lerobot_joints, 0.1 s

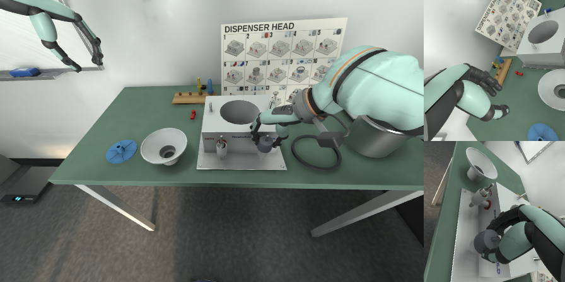R joints 90 60 -47 115 111 -84 38, 520 -64 103, -1 0 -100, 48 88 -1, 27, tips 7 18 104, 21 57 105, 6 59 105. L joints 103 94 -42 100 138 -105 47, 528 311 287, 0 0 -100, -91 42 0, 26, tips 12 -20 104, 21 -58 106, 5 -59 106. Torso joints 101. Base. Camera 257 15 392, 65 14 -75, 15 -99 -5
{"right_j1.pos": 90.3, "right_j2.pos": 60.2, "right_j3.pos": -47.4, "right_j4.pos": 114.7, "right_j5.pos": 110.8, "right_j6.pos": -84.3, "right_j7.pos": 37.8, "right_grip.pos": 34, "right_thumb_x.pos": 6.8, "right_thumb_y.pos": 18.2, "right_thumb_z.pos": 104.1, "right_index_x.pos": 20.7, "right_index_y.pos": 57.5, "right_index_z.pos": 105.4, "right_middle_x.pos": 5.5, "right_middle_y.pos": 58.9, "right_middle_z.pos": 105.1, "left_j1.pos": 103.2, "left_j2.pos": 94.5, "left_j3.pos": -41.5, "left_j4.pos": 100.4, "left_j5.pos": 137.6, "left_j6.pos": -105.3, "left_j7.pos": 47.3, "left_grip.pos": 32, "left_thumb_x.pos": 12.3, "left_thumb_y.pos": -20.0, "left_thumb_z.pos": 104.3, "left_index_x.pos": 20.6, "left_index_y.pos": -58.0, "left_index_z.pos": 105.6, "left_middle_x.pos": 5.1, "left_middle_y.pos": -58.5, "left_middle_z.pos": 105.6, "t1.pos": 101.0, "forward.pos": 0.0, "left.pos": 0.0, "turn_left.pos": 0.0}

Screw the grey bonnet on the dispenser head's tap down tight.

{"right_j1.pos": 95.5, "right_j2.pos": 61.4, "right_j3.pos": -53.7, "right_j4.pos": 121.3, "right_j5.pos": 99.2, "right_j6.pos": -89.3, "right_j7.pos": 71.1, "right_grip.pos": 15, "right_thumb_x.pos": 16.8, "right_thumb_y.pos": 42.2, "right_thumb_z.pos": 97.1, "right_index_x.pos": 18.8, "right_index_y.pos": 47.4, "right_index_z.pos": 102.0, "right_middle_x.pos": 4.5, "right_middle_y.pos": 46.9, "right_middle_z.pos": 101.1, "left_j1.pos": 103.1, "left_j2.pos": 94.5, "left_j3.pos": -41.6, "left_j4.pos": 100.4, "left_j5.pos": 137.5, "left_j6.pos": -105.1, "left_j7.pos": 47.2, "left_grip.pos": 32, "left_thumb_x.pos": 12.2, "left_thumb_y.pos": -19.9, "left_thumb_z.pos": 104.3, "left_index_x.pos": 20.6, "left_index_y.pos": -57.8, "left_index_z.pos": 105.6, "left_middle_x.pos": 5.1, "left_middle_y.pos": -58.5, "left_middle_z.pos": 105.6, "t1.pos": 101.5, "forward.pos": -0.1, "left.pos": 0.0, "turn_left.pos": 0.0}
